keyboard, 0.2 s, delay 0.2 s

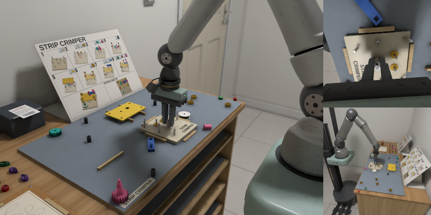R 29 439 827, 0 100 0, -83 0 56, 13. Base. Camera 486, 1 43 90, 100 -1 0

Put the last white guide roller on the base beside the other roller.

> f3 x13
